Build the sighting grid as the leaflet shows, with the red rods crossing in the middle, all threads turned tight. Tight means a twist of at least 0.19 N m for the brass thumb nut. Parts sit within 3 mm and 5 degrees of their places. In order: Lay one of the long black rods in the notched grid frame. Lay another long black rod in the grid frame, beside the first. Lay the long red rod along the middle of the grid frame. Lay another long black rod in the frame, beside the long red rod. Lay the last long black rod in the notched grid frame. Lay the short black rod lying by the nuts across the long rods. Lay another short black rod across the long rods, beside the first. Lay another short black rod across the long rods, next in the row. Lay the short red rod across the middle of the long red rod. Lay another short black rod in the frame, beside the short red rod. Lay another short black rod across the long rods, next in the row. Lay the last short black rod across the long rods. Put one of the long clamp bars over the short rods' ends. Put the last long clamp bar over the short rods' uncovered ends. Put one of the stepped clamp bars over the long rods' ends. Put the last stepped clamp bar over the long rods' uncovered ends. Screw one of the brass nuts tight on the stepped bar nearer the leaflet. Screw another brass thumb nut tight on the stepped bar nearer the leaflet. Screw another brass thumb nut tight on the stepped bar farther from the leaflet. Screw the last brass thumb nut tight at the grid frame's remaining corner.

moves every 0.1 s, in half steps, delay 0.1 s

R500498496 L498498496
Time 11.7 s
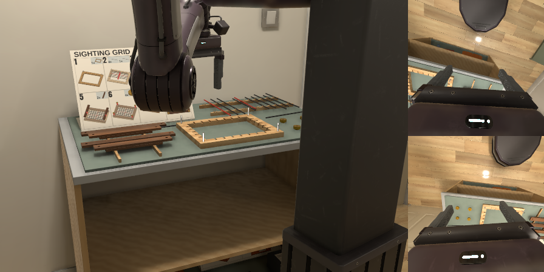C519 R593543556500600500417500444110e632441502 L495558497500600500417500444110e483535413

L499498498
L498496505504506503500
L493494514510516506500
L490490525514526511500
L488484536519534517500
L487480548522544523500e454492524
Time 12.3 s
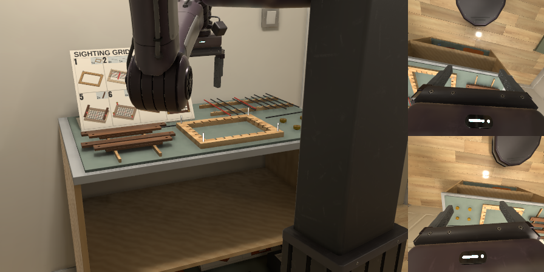C519 R593543556500600500417500444110e632441502 L494557500495600506411499454110e481535414

L488476554524556528500e447488527
L489472561526566532500e442484527
L492468563525574539500
L495468564524580546500
L498472561522586552500
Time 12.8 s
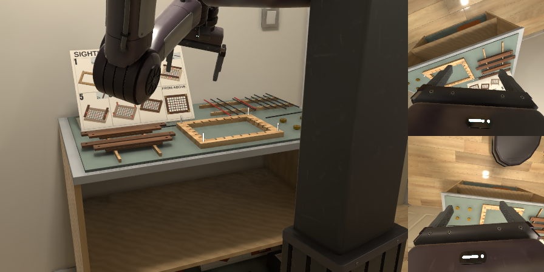C519 R593543556500600500417500444110e632441502 L491550517479591535403476505110e466531420

L500476555516592557500
L500484547510596564500e418450528
L495496536506598568500e415442522
L486510522501598572500e415434518
L473522508493598574500e418426514
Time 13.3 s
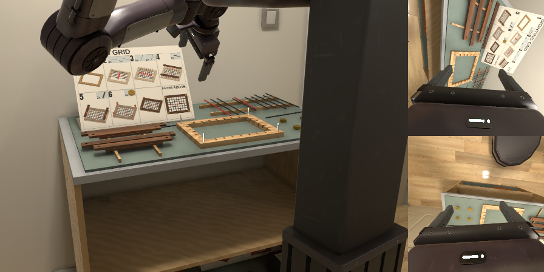C519 R593543556500600500417500444110e632441502 L491546532479572567466431564110e443519428

L455534493485596576500e422420508
L434544478480590576500e429414500
L414550463474586572500e434412491
L394548448467582566500e440408484
L378542434463576562500e448408478
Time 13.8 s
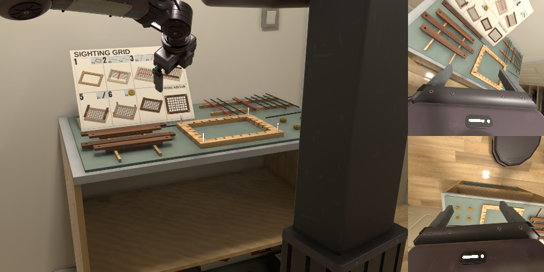C519 R593543556500600500417500444110e632441502 L476556529491572569571456555110e422496428

L366534422459568554500e456412472
L363526410457562545500e464418466
L365514402457554536500e471422463
L373504394457548527500e476428458
L385496391458542518500e483438459
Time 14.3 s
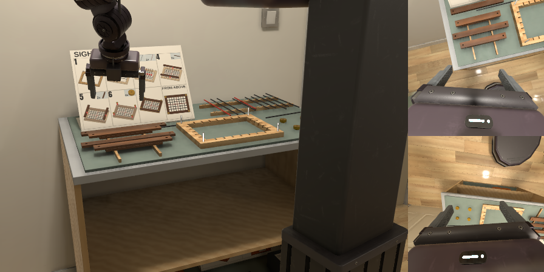C519 R593543556500600500417500444110e632440502 L440565507489589544599510503110e410472418

L400488390461536512500e488444459
L416482396467530505500e492452460
L432480402471526498500e496462462
L447480410476522496500e498470468
L462482423480516494500e499474470
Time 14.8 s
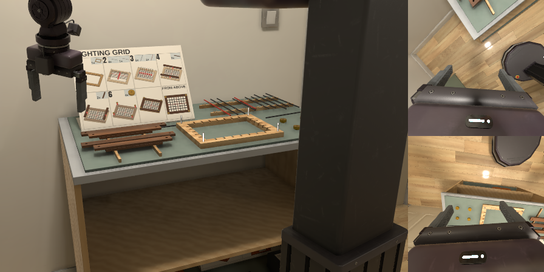C519 R593543556500600500417500444110e632441502 L414561479491599515593513466110e406457404

L473484433483514492500e501478479
L481486445488510493500
L488488459490508494500
L494492472494506496500
L498496486496502497500
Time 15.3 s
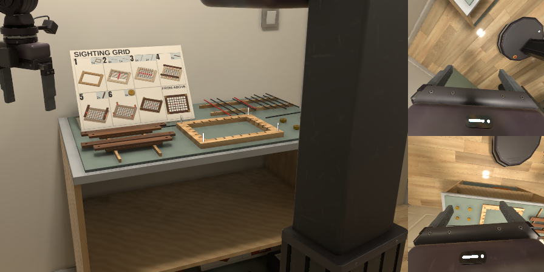C519 R593543556500600500417500444110e632441502 L407557462499600501589502453110e406452396

L499498494
L499498498500500500500
hold
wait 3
L500498496
L502498495
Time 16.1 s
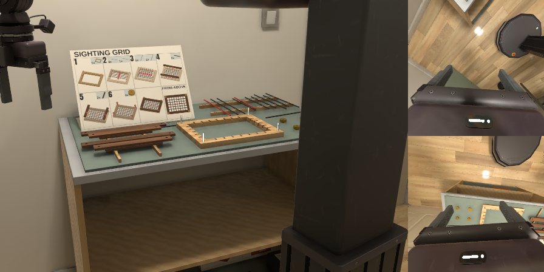C519 R593543556500600500417500444110e632441502 L406557461500600500588500453110e406452395

hold
hold
hold
B501497503
B503490511
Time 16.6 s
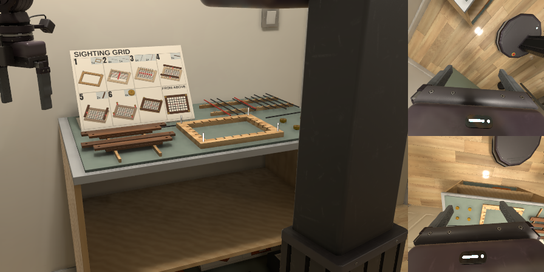C519 R592543556500600500417500444110e632441502 L407557460500600500588500453110e406452395

B507481521
B510472531
B513464540
B515457547
B518452554
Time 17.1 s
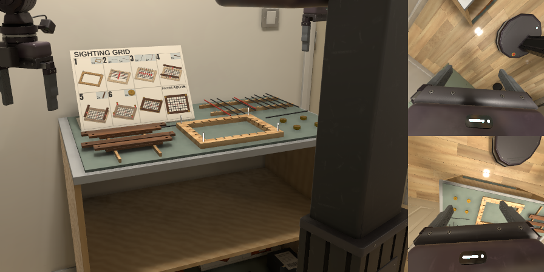C519 R585542573500600500424500435110e631441521 L410557458500600500593500463110e416452393

B520448559
B521445562
B522443564
B522443564
B522445562
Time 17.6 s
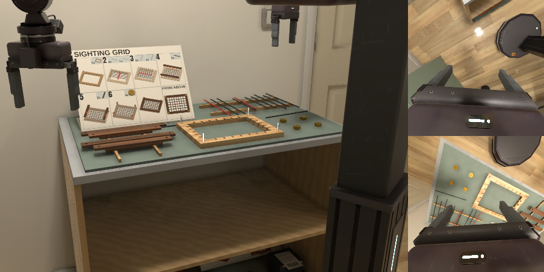C519 R564542607500600500441500420110e621441565 L421557454500600500599500485110e440452393

B520448559
B518451555
B516456549
B514463542
B511471533
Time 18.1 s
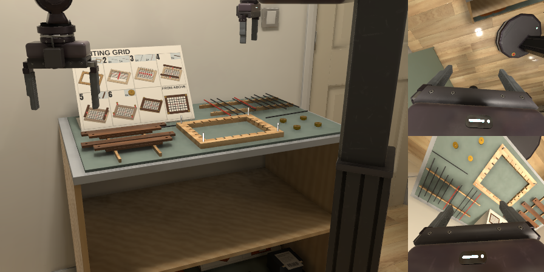C519 R538543633500600500459500409110e602441605 L430557454500600500600500506110e463452397

B507479524
B504487514
hold
hold
hold
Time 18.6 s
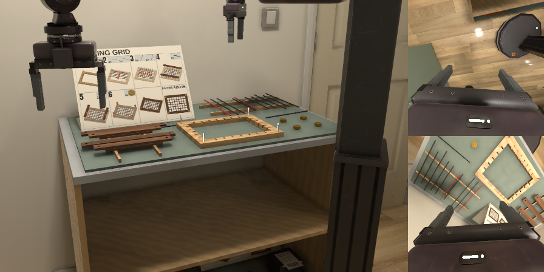C519 R529543640500600500465500406110e593440618 L432557454500600500599500512110e471452400

hold
hold
hold
hold
hold
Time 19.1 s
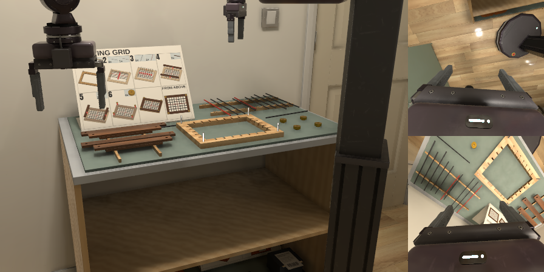C519 R529543639500600500464500407110e593441618 L432557454500600500599500512110e470452400

hold
hold
hold
R504500500
R507500506500504500500
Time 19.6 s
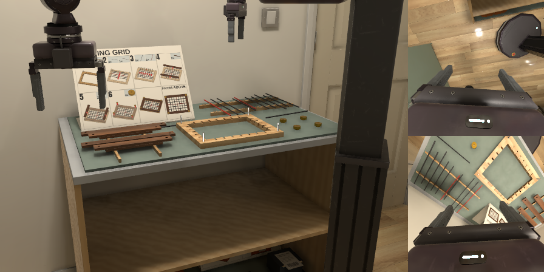C519 R529542639500600500465500407110e593441618 L432557453500600500599500512110e470452400

R511502508500506500500
R515502513499508503500e507512501
R519504517499512503500e512518501
R522508523499516503500e512518501
R525512526499516503500e513520500
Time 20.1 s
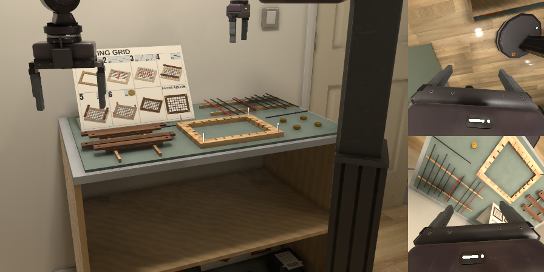C519 R532544643499600499457499410110e595442618 L432557454500600500599500512110e470452400

R529512528499518503500e513520500
R531516529498520501500e512522501
R533520529496522502500e512524501
R535524528497522504500e513528500
R538524529497522504500e513530500
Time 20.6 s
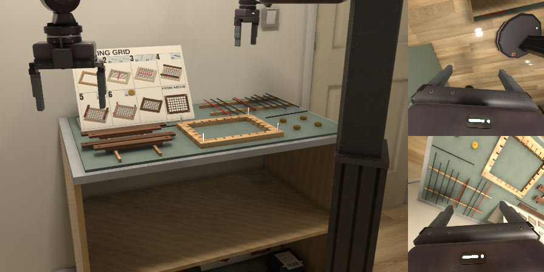C519 R540549652496600497441495420110e598446617 L432557454500600500599500512110e470452400

R539528526496522502500e512532501
R539532526496522502500e504528503
R536534525498522501500e504530503
R535534523497522499500e502530504
R532532520497520499500e500528504
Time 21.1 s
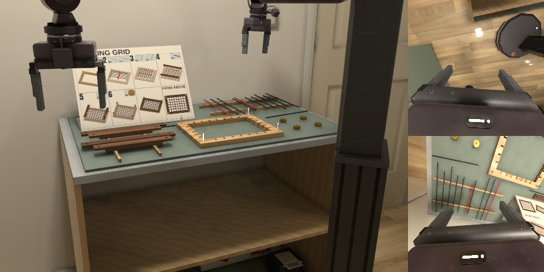C519 R550558660494600495425492434110e602453617 L433557454500600500599500512110e470452400

R534532520497518499500e498528505
R532530520499516498500e494526507
R532530520499516498500e488522508
R530526521501516497500e488520508
R525522521501514497500e487516506
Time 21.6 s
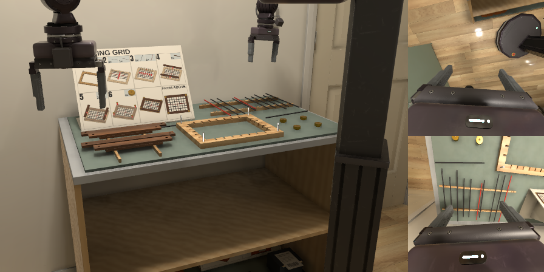C519 R558567666494600493415492448110e601460618 L433557454500600500599500512110e470452400

R525518521503512496500e487516506 Le498504501
R525514521503510496500e487512506
R520508524504508498500e485508505
R522506523505508496500e485506505
R521502521505508496500e485506505
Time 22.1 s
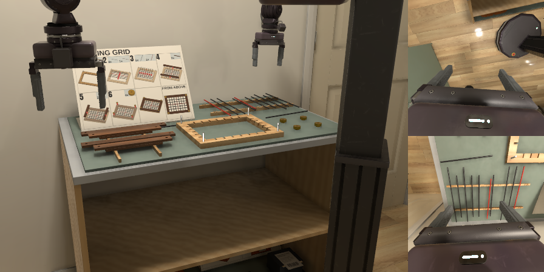C519 R564572673497600496410495456110e598463619 L433557454500600500599500512110e470453400

R519502517503506496500e486506504
R515498517504506498500e486504504
R513498514504504498500e490506502
R510496511504504498500e491504504
R508496507e493504503
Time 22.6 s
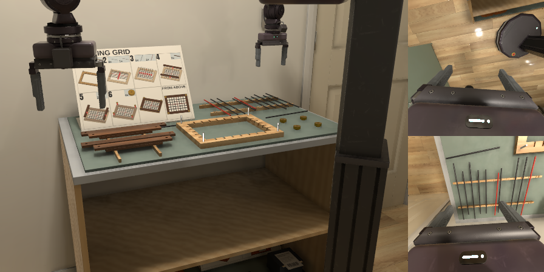C519 R569572679499600499408499461110e596464620 L433557454500600500599500512110e470453400

R506496504e493502503
R504498498502500499500e495502503
Re496504502
hold
hold
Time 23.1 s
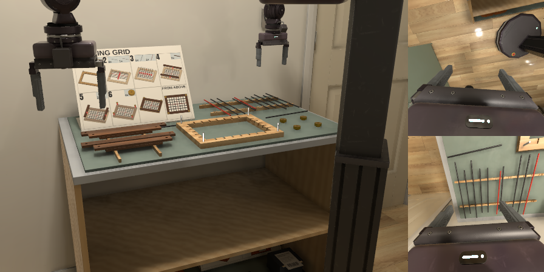C519 R569572680500600500407500462110e595464620 L433557454500600500599500512110e470453400

hold
hold
R503496496
hold
R502496495
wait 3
R501504497e493508503 L501506497e497506504
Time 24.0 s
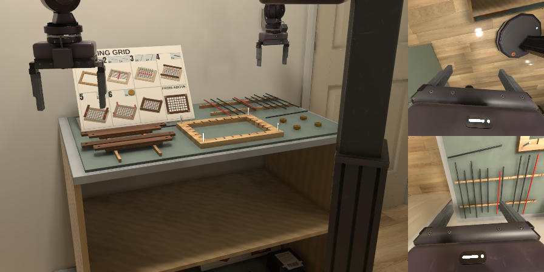C519 R570572679500600500407500462110e596464620 L433557454500600500599500512110e470453400

R501518497e493522503 L501520497e497520504
R501532497e493536503 L501534497e495534504
R501544497e490542502 L501546497e496542506
R501544497e490542502 L501546497e496542506
R503540496e493540503 L501540497e497538504
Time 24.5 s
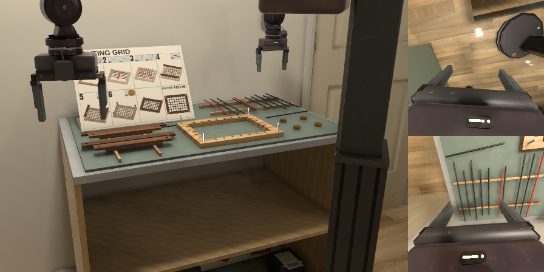C519 R569579679500600500407500462110e595470620 L432564454500600500599500512110e470459400

R501534497e495538503 L501536497e497536504
R501532497e495538503 L503534496e497536504
R501532497e495538503 L503536496e497536504
R501532497e496538502 L501534497e497536504
R501532497e496538502 L501534497e497536504
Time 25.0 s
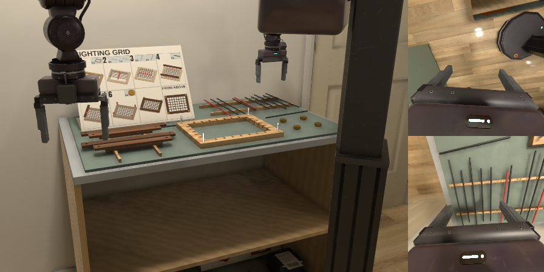C519 R570590679500600500407500462110e595481620 L433575454500600500599500512110e470470400

R501526497e498536501 L501526497e499534503
R501512497e502526499 L501514497e500524500
hold
R503498496
hold
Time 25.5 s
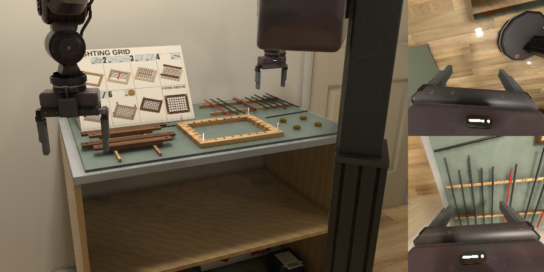C519 R569595679500600500407500462110e596488620 L432580454500600500599500512110e470477400

hold
R504500505
R509504509
R510516506
R506528504500500500460
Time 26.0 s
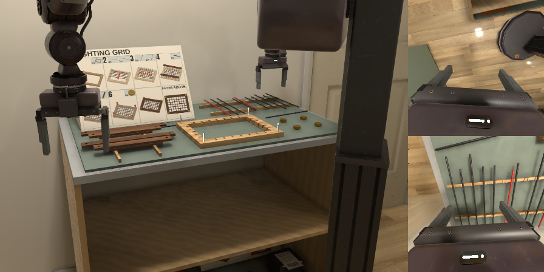C519 R570596681500600500407500462110e595488620 L432580454500600500599500512110e470477400

R503526501500500500460
R502518499500500500460
R501508497
R501502497
R501498497500500500460
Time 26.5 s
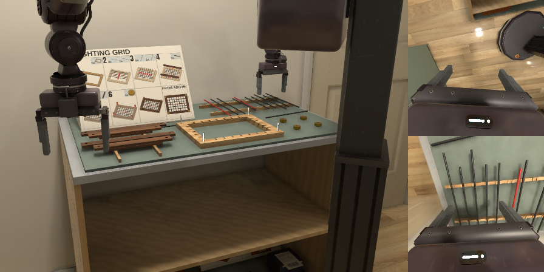C519 R571602682500600500407500462101e590490622 L432580454500600500599500512110e470477400

R501498497500500500460
R501498497500500500460
R501498497502500499462
hold
hold
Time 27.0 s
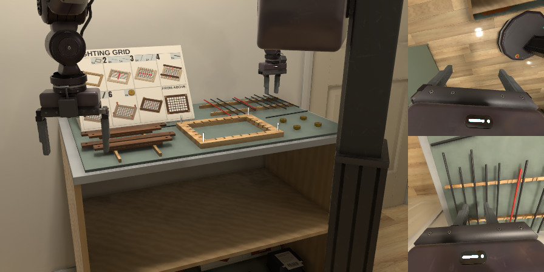C519 R571602682500600500407500462029e590490622 L432580454500600500599500512110e470477400

R503508496
R504520494499500503500
R505532491
R504538494
R502534495
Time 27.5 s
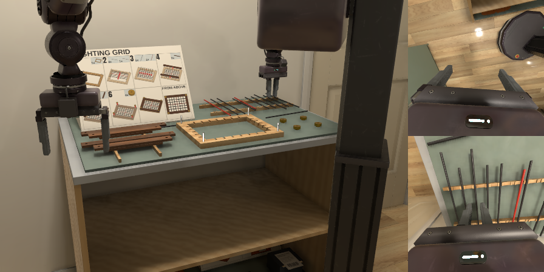C519 R571607681499600499407499462019e588491622 L432580454500600500599500512110e470477400

R500524496
R501510497
hold
hold
R501496497500500500481
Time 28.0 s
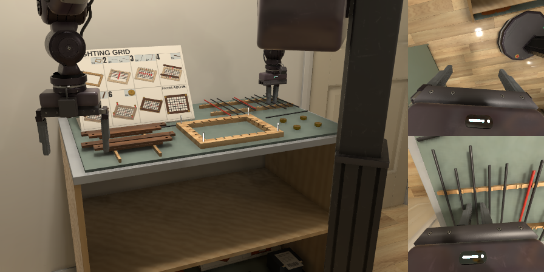C519 R572613680500600500407499462019e585493623 L432580454500600500599500512110e470477400

hold
hold
hold
hold
hold
hold
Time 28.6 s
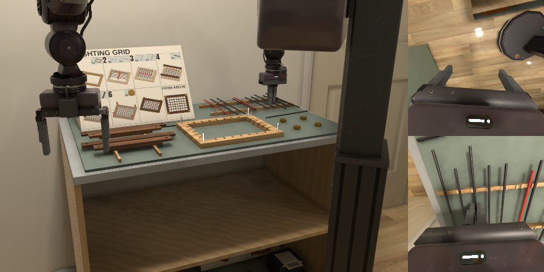C519 R571613680500600499407499462004e585493623 L432580454500600500599500512110e470477400

hold
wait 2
R502486499
R502470499
R499446498
R498430492500498500500
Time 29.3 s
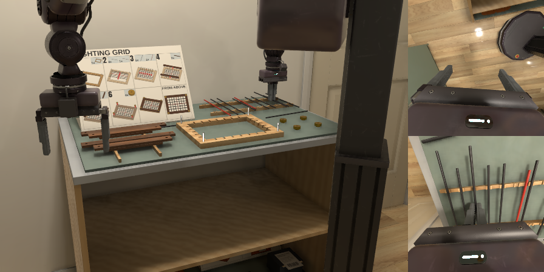C519 R572608681500600500407500462004e587492622 L432580454500600500599500512110e470477400

R488434479500490500500
R477450465500480500500
R464470446500468500500
R452488432500458500500
R443498421500450500500
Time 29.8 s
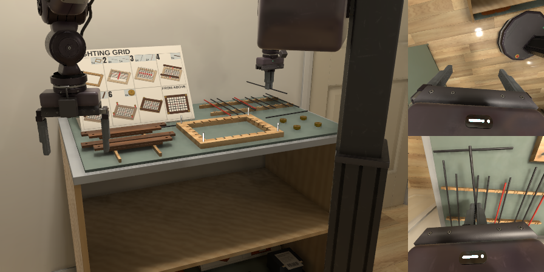C519 R565595672500600500416500445004e600487618 L433580454500600500599500512110e470477400

R440500415500448500500
R439498414500448500500
R439498414500446500500
R439498414500446500500
R439498414498446501500
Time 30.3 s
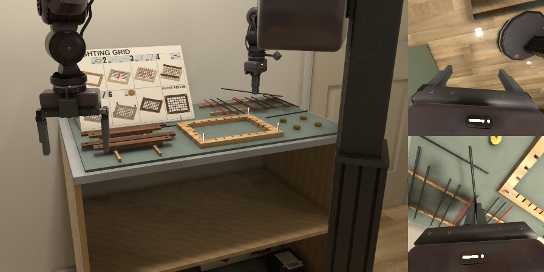C519 R548596649500600500453500412004e603486617 L432580454500600500599500512110e470477400

R438498414498446501500
R438498416500448500500
R440498415500448500500
R440500415500448500500
R442498419501450502500
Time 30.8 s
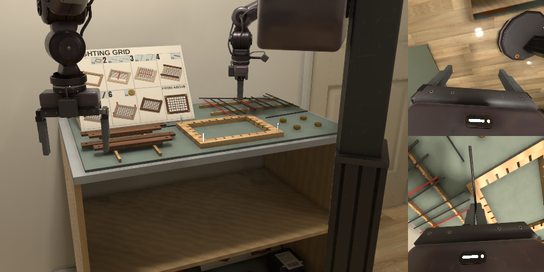C519 R531595626500600500502500400004e596487620 L432580454500600500599500512110e470477400

R448500427499454503500
R461514441498464501500
R471528456500474500500
R484530476500484500500
R496524491500494500500
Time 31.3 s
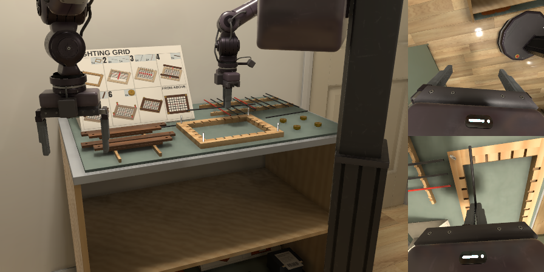C519 R519600610500600500537500407004e583491623 L432581454500600500599500512110e470477400

R501514497
hold
R502500499e490494502
hold
hold
